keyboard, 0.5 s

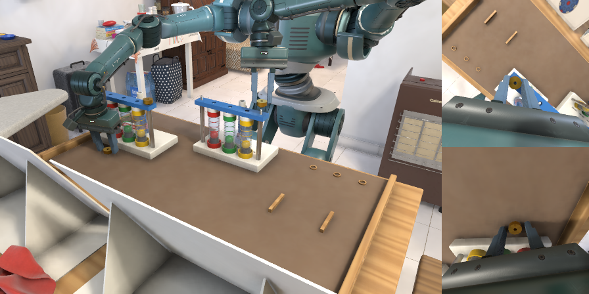R -331 495 902, 5 99 16, -95 0 32, 39. L 101 314 823, -2 94 -34, -100 0 6, 25. Base. Camera 526, 0 48 88, 100 0 0

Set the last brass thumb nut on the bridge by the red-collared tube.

R> f3 x39 L> f17 e15 x25
